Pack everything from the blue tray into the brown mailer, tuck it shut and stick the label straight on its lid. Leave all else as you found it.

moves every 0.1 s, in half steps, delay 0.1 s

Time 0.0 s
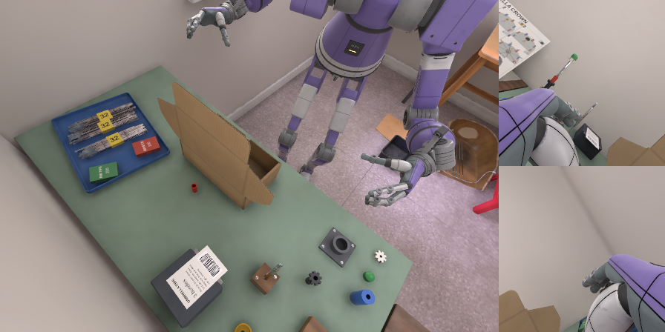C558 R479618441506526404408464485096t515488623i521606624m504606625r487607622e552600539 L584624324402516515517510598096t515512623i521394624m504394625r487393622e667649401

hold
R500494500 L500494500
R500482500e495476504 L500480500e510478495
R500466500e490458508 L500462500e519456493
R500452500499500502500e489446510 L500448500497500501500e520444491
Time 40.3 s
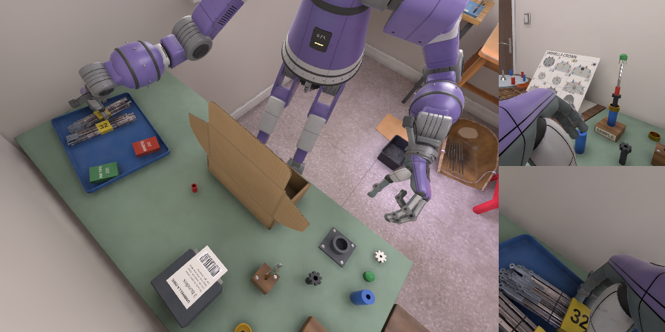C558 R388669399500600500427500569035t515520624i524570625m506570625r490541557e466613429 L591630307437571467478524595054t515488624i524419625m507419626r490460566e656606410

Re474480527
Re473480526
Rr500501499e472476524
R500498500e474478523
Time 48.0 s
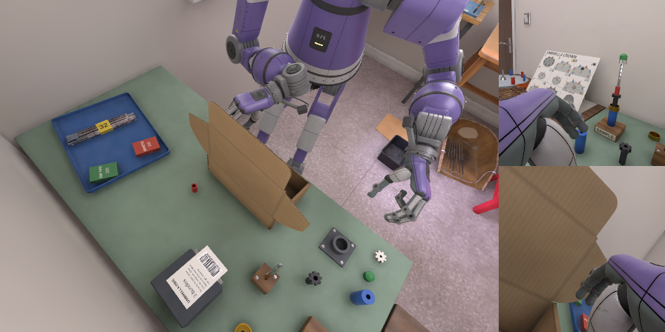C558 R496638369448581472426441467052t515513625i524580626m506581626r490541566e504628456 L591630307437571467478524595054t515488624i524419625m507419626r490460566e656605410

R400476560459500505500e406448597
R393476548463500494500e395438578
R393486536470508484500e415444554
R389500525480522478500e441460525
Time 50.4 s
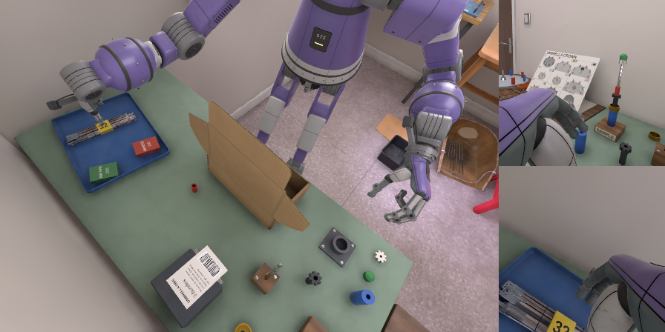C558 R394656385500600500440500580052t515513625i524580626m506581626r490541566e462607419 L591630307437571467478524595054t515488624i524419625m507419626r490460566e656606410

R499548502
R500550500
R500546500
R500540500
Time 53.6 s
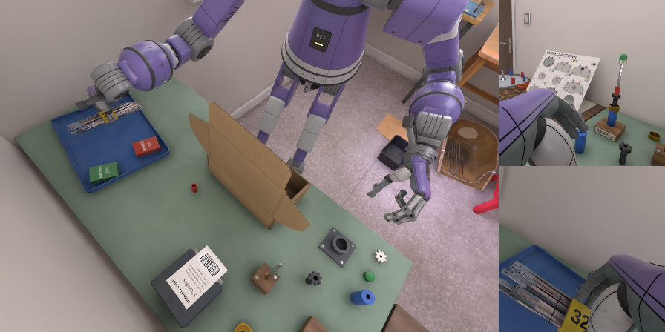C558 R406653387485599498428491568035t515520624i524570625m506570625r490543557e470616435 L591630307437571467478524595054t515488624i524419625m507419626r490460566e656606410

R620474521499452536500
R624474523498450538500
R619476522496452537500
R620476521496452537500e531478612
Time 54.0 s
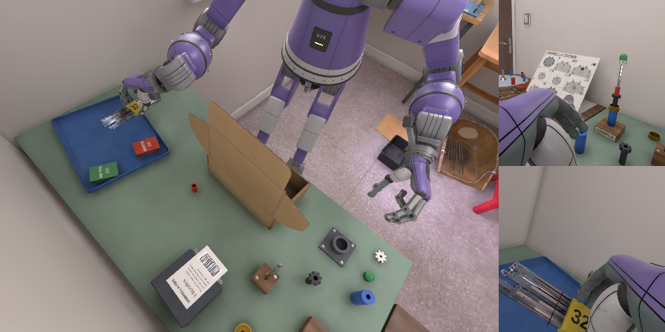C558 R429648391463592488414471542035t515520624i524570625m506571625r490543557e480619461 L591630307437571467478524595054t515488624i524419625m507419626r490460566e656605410

R622476522496452537500e523466603
R619476522496452537500e517462588
R617478519499452536500e515462574
R620478513499450536500e511464560
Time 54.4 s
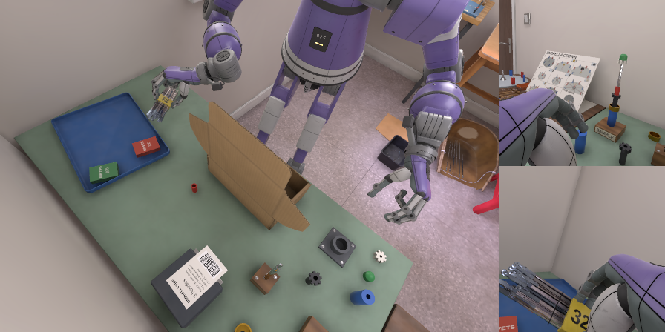C558 R453642395447580471415448512035t515520624i524570625m506570625r490543557e484612480 L591630307437571467478524595054t515488624i524419625m507419626r490460566e656606410

R614480495499450531500e510478537
R609488474502450526500e508494515
R601492450508450520500
R591496431511454513500
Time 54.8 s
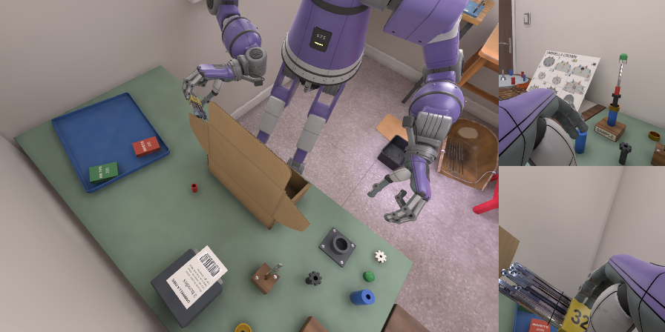C558 R476638390446570453427433483035t515520624i523570625m506570625r490543557e486610483 L591630307437571467478524595054t515488624i524419625m507419626r490460566e656605410

R581500416516460504500
R578502408521464495500e518546444
R574502408527472487500e527552428
R576502404533476481500e543560410
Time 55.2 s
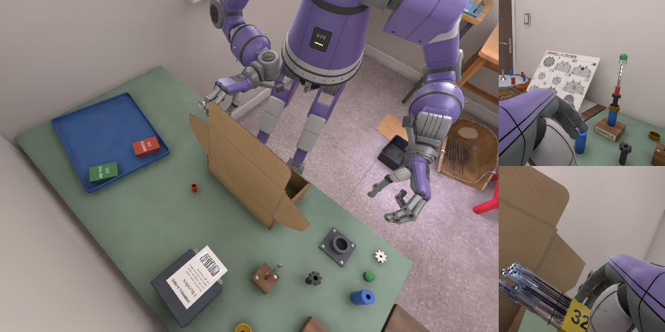C558 R492639373459578452433439457035t515520624i523570625m506570625r490543557e491619473 L591630307437571467478524595054t515488624i524419625m507419626r490460566e656606410

R574502403539482473500e563562389
R573504405544488469500e576556366
R577504402547490466500e583542343
R577506402548490464500e583522335
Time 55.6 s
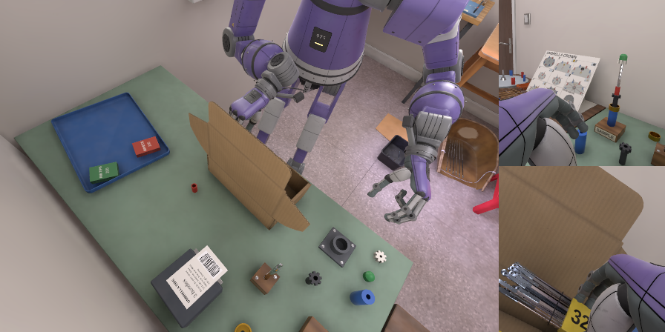C558 R508641355480595475429469437035t515520624i523570625m506570625r490543557e506630447 L591630307437571467478524595054t515488624i524419625m507419626r490460566e656606410

R569504412545490467500e573502353
R556502432535492473500e545488381
R535500460520496483500e519488426
R514500482
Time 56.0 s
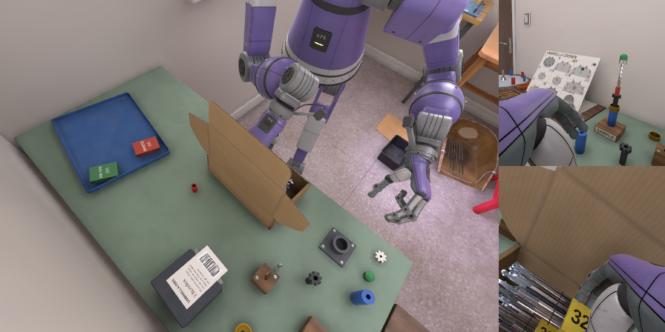C558 R521642341500600500429500429035t515520624i523570625m506570625r490543557e516629422 L591630307437571467478524595054t515488624i524419625m507419626r490460566e656606410

hold
hold
R496524498e473500504
R494550494500500500500e463502510
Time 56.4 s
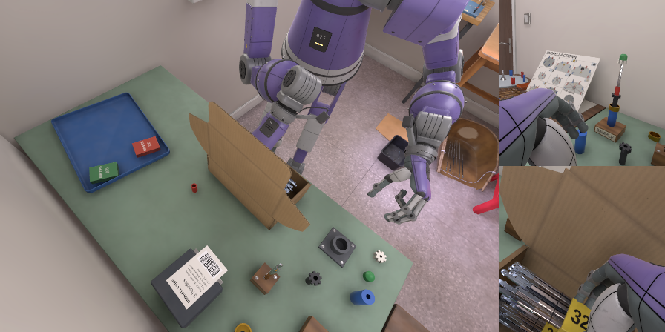C558 R521643340500600500429500429035t515520624i523570625m506570625r490543557e515629421 L591630307437571467478524595054t515488624i524419625m507419626r490460566e656606410

R493568496e474504520
R496568498e490504524
R498560499
R500548500
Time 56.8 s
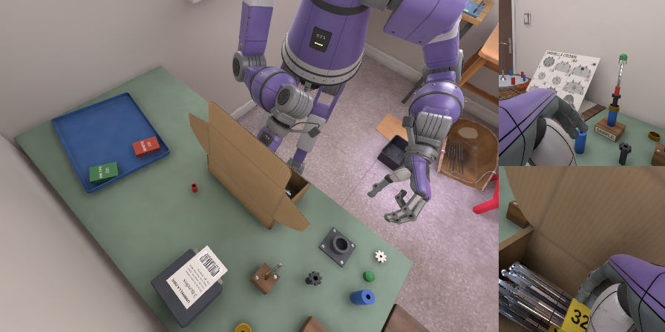C558 R520657340500600500429500429035t515520624i523570625m506570625r490543557e511630425 L591630307437571467478524595054t515488624i524419625m507419626r490460566e656605410

R500538500
R500532500
R500520500
hold
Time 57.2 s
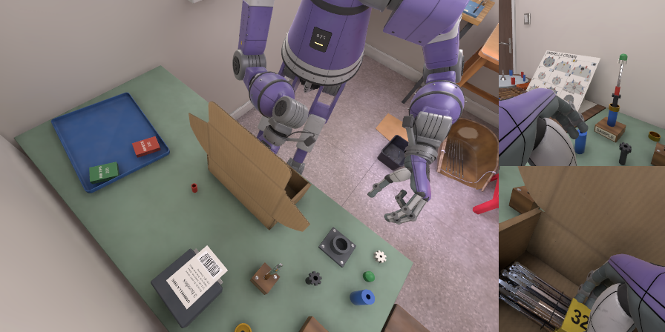C558 R520664340500600500429500429035t515520624i523570625m506570625r490543557e511630427 L591630307437571467478524595054t515488624i524419625m507419626r490460566e656606410

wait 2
Rt501509499i500496499m500496499
Rt501500500i500499500m500499500
Rt500499500i500501500m500501500
Rt500499500i500502500m500502500
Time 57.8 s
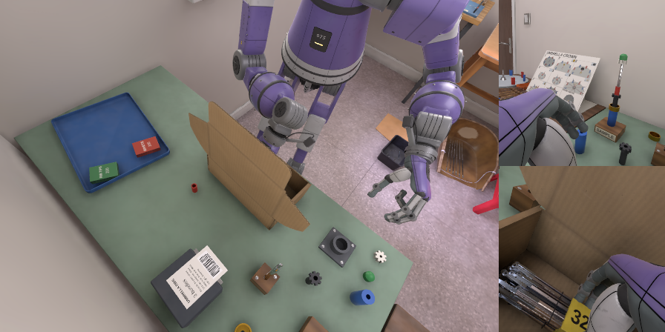C558 R520664340500600500429500429037t515518624i524571625m506571626r490543557e511630427 L591630307437571467478524595054t515488624i524419625m507419626r490460566e656606410

Rt500499500i500503500m500503500
Rt500498500i500503500m500503500
Rt500493500i500509500m500509500r500499503
Rt500488500i500513500m500513500r500499505
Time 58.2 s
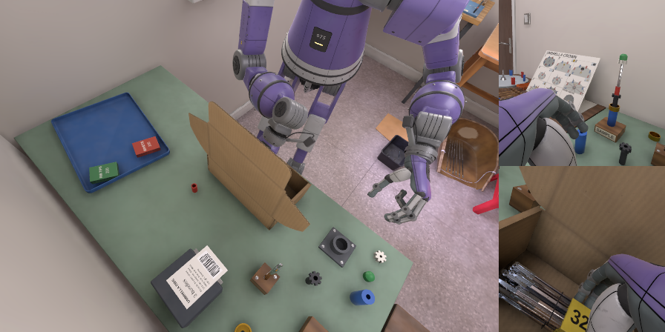C558 R520663340500600500429500429043t515517624i524575625m506575626r490543557e511630427 L591630307437571467478524595054t515488624i524419625m507419626r490460566e656606410

Rt500484500i500516500m500516500r500499505
Rt500484500i500516500m500516500r500499505
Rt500491500r500499504
Rr500499503
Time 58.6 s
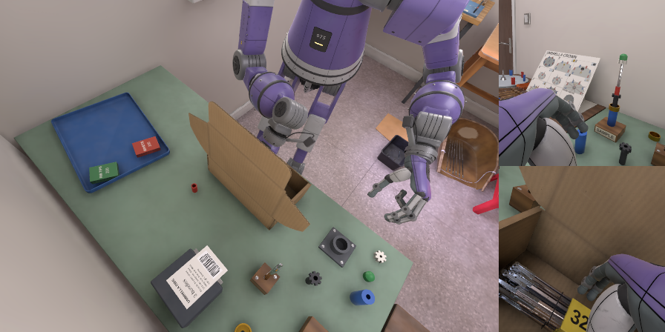C558 R520663340500600500429500429082t515498625i524595626m506595626r490541564e511630427 L591630307437571467478524595054t515488624i524419625m507419626r490460566e656606410

hold
hold
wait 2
R499482502
R501448503
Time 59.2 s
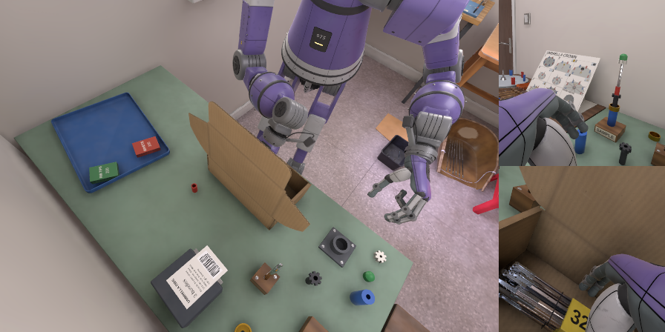C558 R520663340500600500429500429086t515497625i524597626m506597626r490540566e511630427 L591630307437571467478524595054t515488624i524419625m507419626r490460566e656606410

R499414506497500501500
R496396516493502505500e494498486
R478410541478504511500
R455444571460506520500
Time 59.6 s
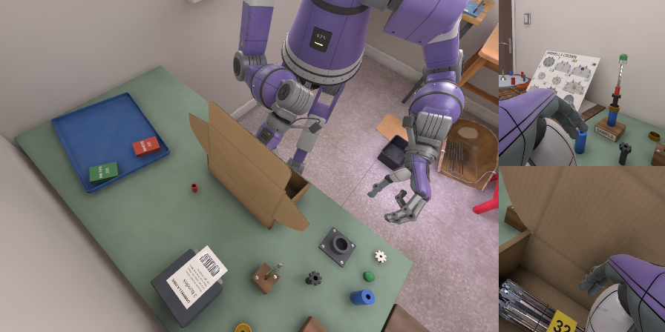C558 R519646342498600495429495430086t515497625i524597626m506597626r490540566e510630427 L591630307437571467478524595054t515488624i524419625m507419626r490460566e656606410

R438474596447506527500
R435488606442508528500e412470680
R434492603442510528500e412446666
R431492601445512527500e421432646
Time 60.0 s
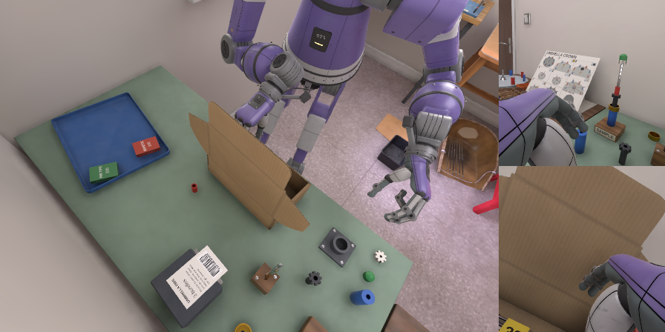C558 R506639359480590461429460442086t515497625i524597626m506597626r490540566e494625459 L591630307437571467478524595054t515488624i524419625m507419626r490460566e656605410

R425486591455518526500e445438609
R420478575467530519500e470456566
R407472560481540510500e486474535
R398470539495548502500e495494509
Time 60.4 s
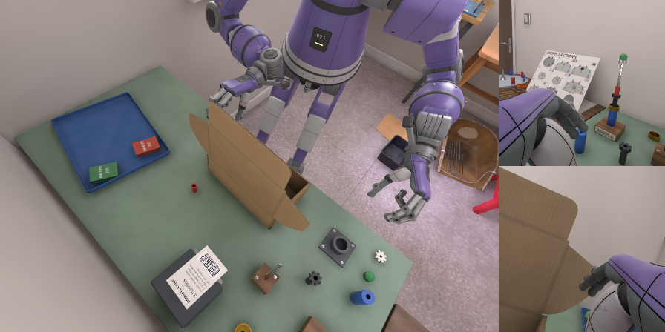C558 R490635376459571443430436469086t515497625i524597626m506597626r490540566e485615475 L591630307437571467478524595054t515488624i524419625m507419626r490460566e656605410

R391480514504542493500e489502487
R385494491507530486500e468498474
R385514469509514480500e448488470
R391528454510502473500e439478470
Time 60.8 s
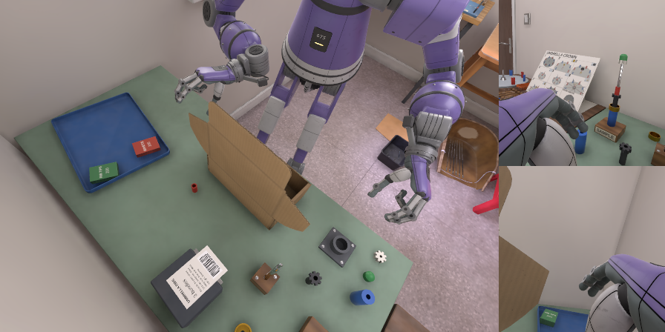C558 R467632378452576456420441486086t515497625i524597626m506597626r490540566e479614472 L591630307437571467478524595054t515488624i524419625m507419626r490460566e656606410

R394534444510494472500e435472468
R396536440509490471500e436470466
R396536440509490471500e440470464
R393536441507490470500e445472459
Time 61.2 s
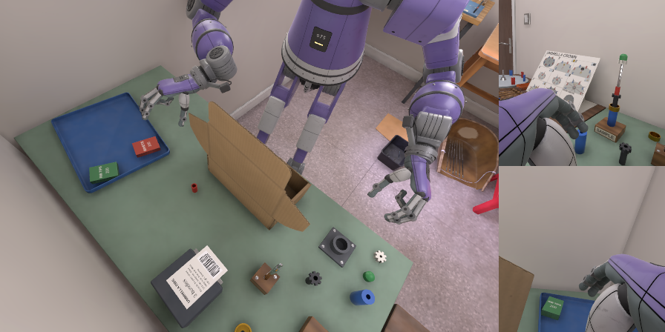C558 R446640366470586459411459479086t515497625i524597626m506597626r490540566e467608465 L591630307437571467478524595054t515488624i524419625m507419626r490460566e656606410

R397536443507490470500e452474454
R395538442509490471500e455476444
R394536439509490471500e459478433
R394538439507490470500e464480422
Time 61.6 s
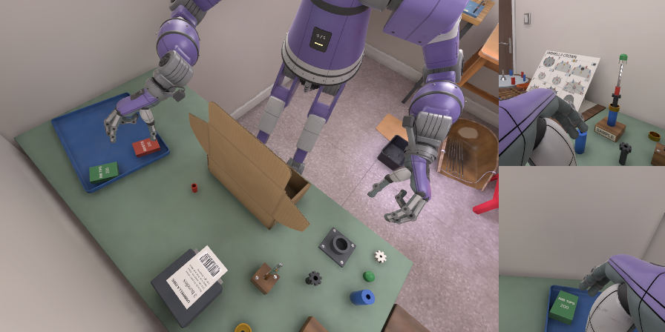C558 R426647355491593464406480471086t515497625i524597626m506597626r490540566e458604453 L591630307437571467478524595054t515488624i524419625m507419626r490460566e656606410

R402534446506492472500
R416528453505492478500
R443520467503494486500
R472510485501498494500
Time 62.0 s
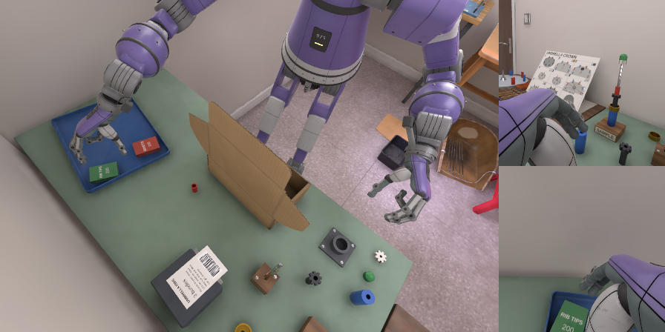C558 R409654344510594468406498465086t515497625i524597626m506597626r490540566e453600438 L591630307437571467478524595054t515488624i524419625m507419626r490460566e656606410

hold
hold
R500500500500500500500
hold
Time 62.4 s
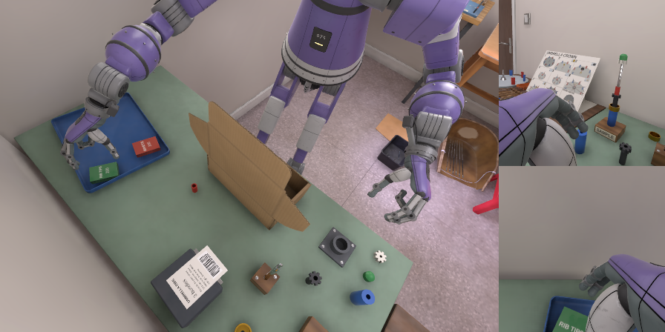C558 R407654343512594468406500465086t515497625i524597626m506597626r490540566e453600437 L591630307437571467478524595054t515488624i524419625m507419626r490460566e656606410

hold
R499522502500502500500
R501544503
R502554501500502500500
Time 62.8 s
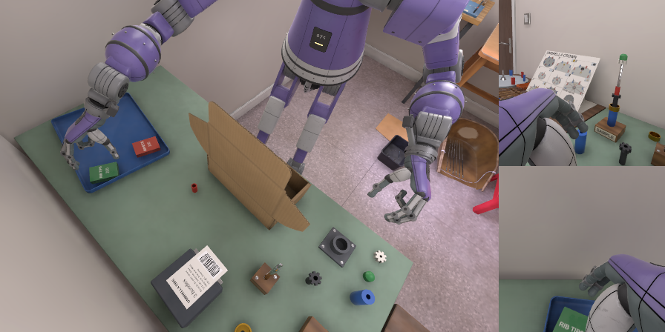C558 R407657343512594468406500465086t515497625i524597626m506597626r490540566e454602436 L591630307437571467478524595054t515488624i524419625m507419626r490460566e656606410

R500548500
R499542502
R500534500
R500520500
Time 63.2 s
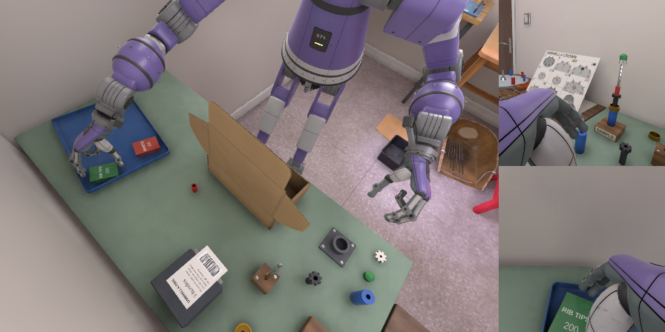C558 R407667343512594468406500466086t515497625i524597626m506597626r490540566e457605433 L591630307437571467478524595054t515488624i524419625m507419626r490460566e656606410

hold
hold
Rt500502500i500498500m500498500
Rt500507500i500492500m500492500
Rt500511500i500489500m500488500
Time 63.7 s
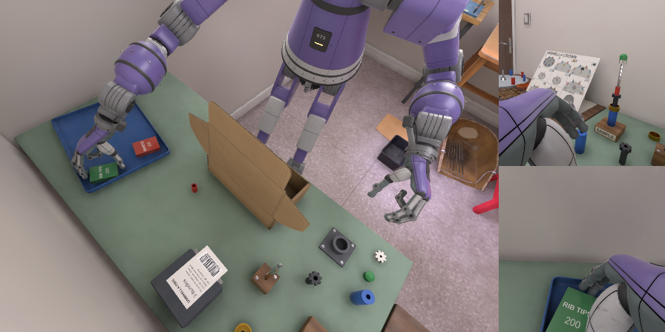C558 R407668343511594468406500466083t515498625i524596626m506597625r490540566e457605433 L591630307437571467478524595054t515488624i524419625m507419626r490460566e656606410

Rt500510500i500489500m500488500
Rt500499500i500501500m500501500
Rt501504500i499500500m500501500r500500499
Rt501510501i499498500m499499500r500500497
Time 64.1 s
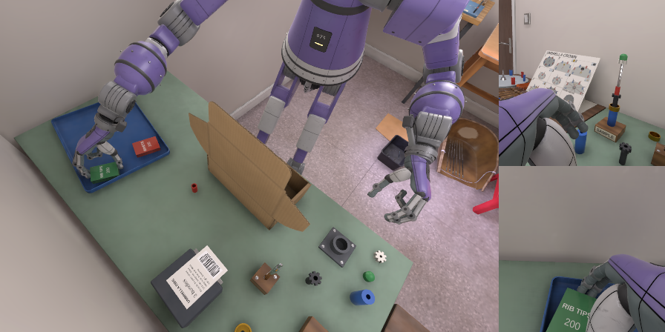C558 R407668343511594468406500466073t515502624i524590626m507590625r490540566e457605433 L591630307437571467478524595054t515488624i524419625m507419626r490460566e656606410

R500502500i500496500
Rt500510500i500494500m500495500r500500497
Rm500495500r500500497
hold
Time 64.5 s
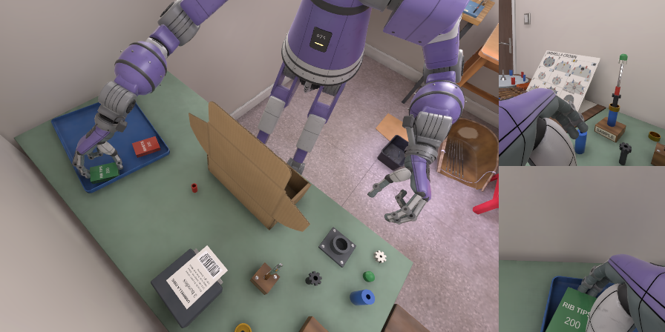C558 R407668343511594468406500466071t515504625i524590625m507590625r490540562e457605433 L591630307437571467478524595054t515488624i524419625m507419626r490460566e656606410

Rr500501497
hold
Rr500501497
hold
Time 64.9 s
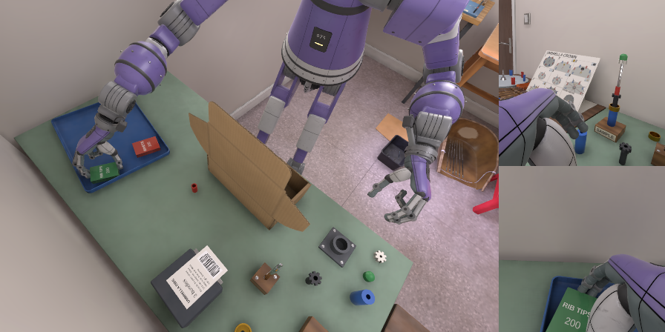C558 R407668343511594468406500466070t515504625i524590625m507590625r490541559e457605433 L591630307437571467478524595054t515488624i524419625m507419626r490460566e656606410

hold
R500496500r500501499
R504468502500500500500
R511436506498500504500e482480534
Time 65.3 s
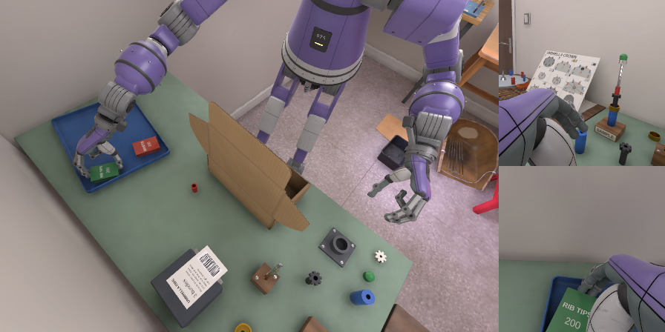C558 R407666343512594468406500466070t515504625i524589625m507590625r490542556e457605434 L591630307437571467478524595054t515488624i524419625m507419626r490460566e656606410

R533424522494500511500
R563434540489498517500
R587452553486496522500
R596464558484496526500
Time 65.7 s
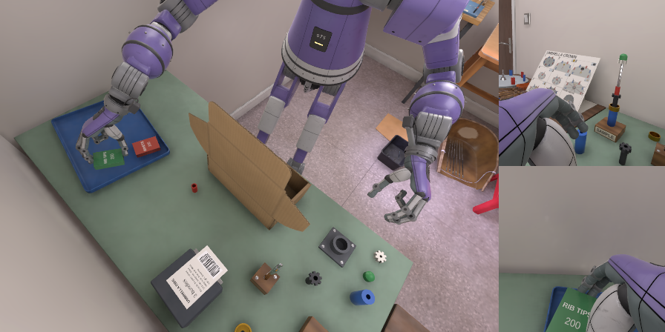C558 R418653350501593462407487465070t515504625i524589625m507590625r490542556e456603451 L591630307437571467478524595054t515488624i524419625m507419626r490460566e656605410

R603470561483496527500
R601472560483496527500
R603472561483496527500e559514585
R601474562482496529500e566512580
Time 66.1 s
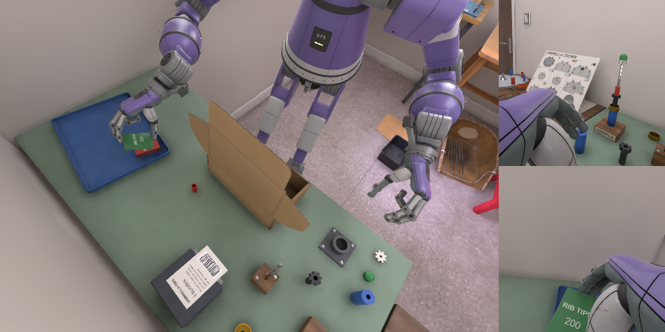C558 R438646363485586452413465466070t515504625i524589625m507590625r490542556e467606470 L591630307437571467478524595054t515488624i524419625m507419626r490460566e656605410

R599474561484496530500e575510576
R603474561485496528500e588510574
R605474553484494526500e587506566
R605480544485492524500e582500555
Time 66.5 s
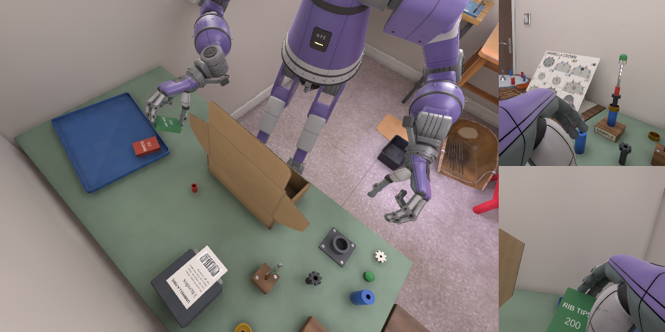C558 R458640374471576442422446468070t515504625i524589625m507590625r490542556e483607485 L591630307437571468478524595054t515488624i524419625m507419626r490460566e656606410

R610486527488486519500e570500539
R615492509492482511500e559504525
R613498487497478505500e544516503
R612502469500476500500e535524489
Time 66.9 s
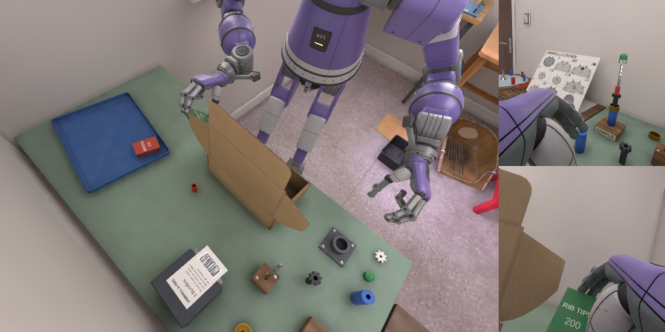C558 R480637377471569434432437463070t515504625i524589625m507590625r490542556e495608490 L591630307437571467478524595054t515488624i524419625m507419626r490460566e656606410

R604506453506476492500e529534470
R599506441512478486500e529542454
R588506431519482481500e528554434
R580506422527484476500e532562410
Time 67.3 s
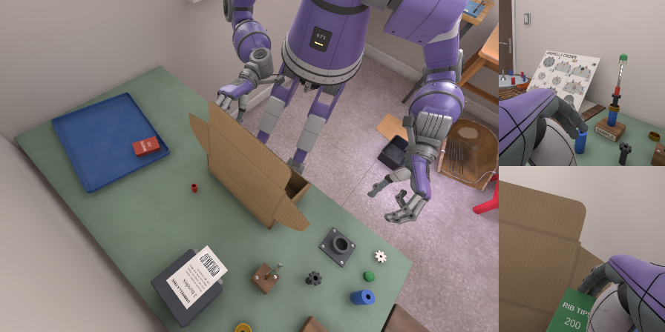C558 R501639366486576437433445450070t515504625i524589625m507590625r490542556e501617481 L591630307437571467478524595054t515488624i524419625m507419626r490460566e656605410

R575506410534488470500e536568381
R571506404537490468500e542562357
R569506403537490468500e529548339
R569506403538490466500e504530326
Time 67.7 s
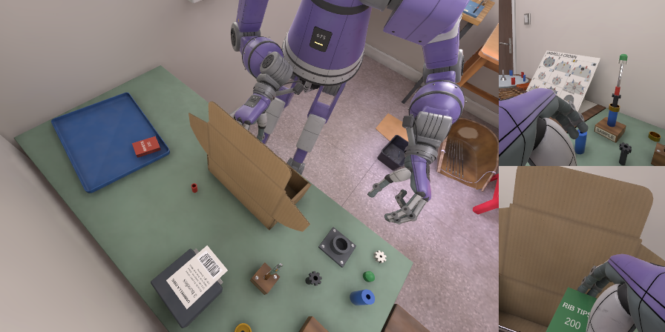C558 R517641347508590457429475435070t515504625i524589625m507590625r490542556e509629453 L591630307437571467478524595054t515488624i524419625m507419626r490460566e656606410

R559504418534492470500e483508344
R545504436527496478500e478494375
R523502465515498488500e484492428
R508500489
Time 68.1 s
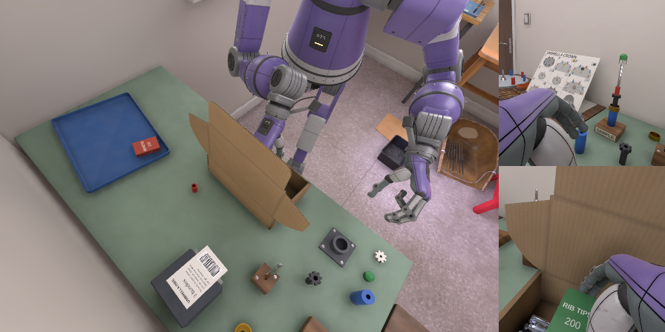C558 R527642335523594475429499429070t515504625i524589625m507590625r490542556e506630428 L591630307437571467478524595054t515488624i524419625m507419626r490460566e656606410

R500500500501500498500
hold
R498506499
R496530495e473496504
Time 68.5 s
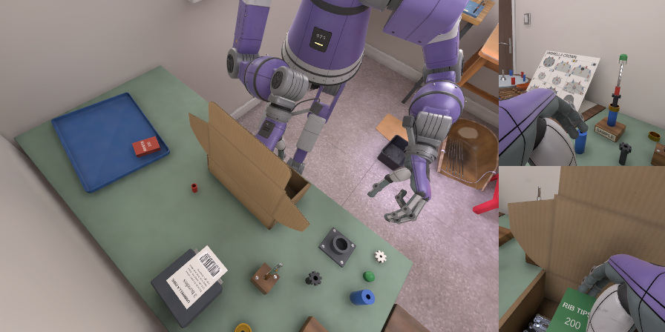C558 R527642335524594476429500429070t515504625i524589625m507590625r490542556e506630427 L591630307437571467478524595054t515488624i524419625m507419626r490460566e656606410

R494556494e463496510
R493568496e474498515
R496564498e492500519
R498552499
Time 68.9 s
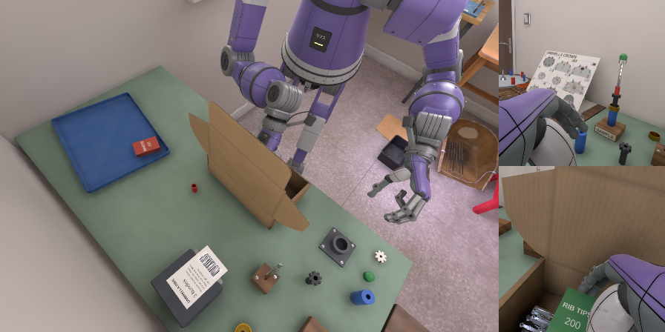C558 R526654334524594476429500429070t515504625i524589625m507590625r490542556e501629430 L591630307437571467478524595054t515488624i524419625m507419626r490460566e656606410

R500540500
R500524500
R500508500
hold
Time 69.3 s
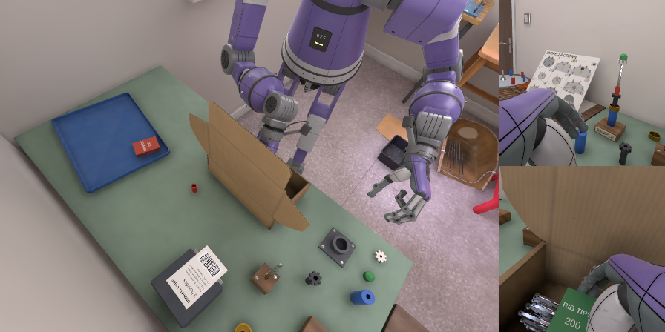C558 R526660334524594476429500429070t515504625i524589625m507590625r490542556e502629431 L591630307437571467478524595054t515488624i524419625m507419626r490460566e656605410

hold
Rt501507500i500496500m499497499r500501500
Rt500502500i500499500m500499500r500501500
Rt500499500i500501500m500501500r500499500
Rt500499500i500501500m500502500r500499500
